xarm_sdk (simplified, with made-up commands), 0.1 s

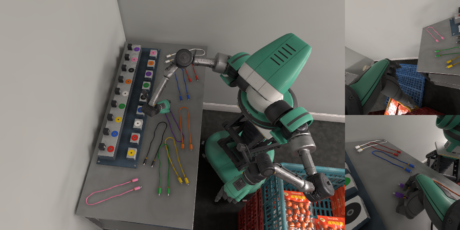R 466 -364 18, -7 -46 -89, -99 13 1, 11, tips 17 28 106, 18 66 108, 6 43 75, -10 40 66, -21 39 59. L 519 310 316, 0 0 -100, -100 0 0, 72, tips 15 12 123, 16 -105 124, 6 -43 74, -10 -40 66, -22 -39 60. Base. Camera 846 467 1412, -25 -45 -86, -86 51 -2
right.set_servo_cartesian([465.6, -364.3, 18.0, 179.7, -27.4, -97.4])
right.set_gripper_position(97)
right.move_thumb(17.2, 28.4, 106.2)
right.move_index(17.7, 65.6, 107.7)
right.move_middle(6.0, 43.3, 74.7)
right.move_ring(-10.2, 39.8, 66.1)
right.move_little(-21.0, 38.9, 59.2)
left.set_servo_cartesian([518.9, 309.7, 316.4, 180.0, 0.0, -90.0])
left.set_gripper_position(635)
left.move_thumb(15.2, 12.3, 123.0)
left.move_index(15.6, -105.5, 123.8)
left.move_middle(6.1, -43.4, 74.1)
left.move_ring(-10.2, -40.2, 66.4)
left.move_little(-21.6, -39.0, 59.9)
base.move(0.0, 0.0, 0.0)

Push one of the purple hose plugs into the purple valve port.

right.set_servo_cartesian([466.0, -364.6, 11.7, 179.4, -27.9, -97.5])
right.set_gripper_position(101)
right.move_thumb(17.1, 28.9, 106.4)
right.move_index(17.6, 66.1, 107.9)
right.move_middle(6.0, 43.2, 74.7)
right.move_ring(-10.4, 39.9, 66.0)
right.move_little(-20.6, 38.9, 59.2)
left.set_servo_cartesian([519.0, 309.9, 316.2, 179.9, 0.0, -90.0])
left.move_thumb(15.1, 12.0, 123.1)
left.move_index(15.8, -105.7, 124.2)
left.move_middle(6.1, -43.4, 74.0)
left.move_ring(-10.4, -40.3, 67.0)
left.move_little(-21.3, -39.1, 59.8)
base.move(0.0, 0.1, 0.0)
